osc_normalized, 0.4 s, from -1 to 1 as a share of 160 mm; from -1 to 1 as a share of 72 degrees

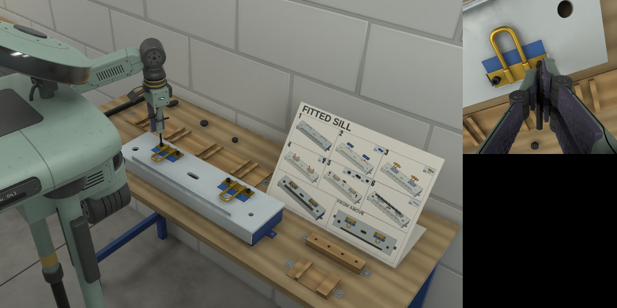R 546 221 140, -2 0 -100, 21 98 0, 5. Base. Camera -156 -898 976, 54 60 -59, 75 -67 1

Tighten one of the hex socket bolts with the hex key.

[-0.003, -0.010, 0.062, 0.000, 0.001, 0.210, 1.00, 0.000, 0.000, 0.000]
